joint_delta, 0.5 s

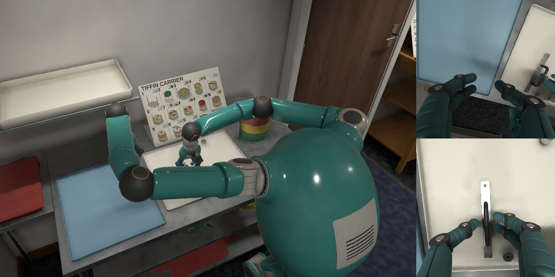R joints 121 -7 -79 57 -99 86 5, 419 255 868, 22 -1 -98, -9 -100 -1, 24, tips 0 -20 145, 12 20 146, -12 20 146. L joints 89 112 -60 100 -71 93 -66, 412 497 1005, 0 0 -100, 17 -98 0, 31, tips 0 25 145, 12 -24 146, -12 -24 147. Torso joints 414. Base. Camera -462 655 1844, 66 -37 -65, -50 -87 -1

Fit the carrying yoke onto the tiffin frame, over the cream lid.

R486497488497492488502492t500503500i500497500m500497499 L500500500500500500500501t500500500i500500500m500500500
